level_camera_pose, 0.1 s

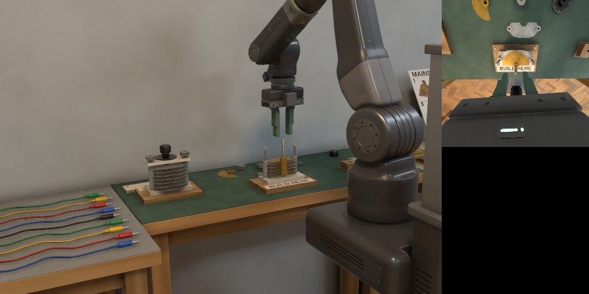R 162 336 1480, 0 100 1, 88 0 47, 31. Base. Camera 494, -1 25 97, 100 3 0
R541584620500600501588500547031 B500500500

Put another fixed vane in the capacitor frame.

R539582623499600501569500572028
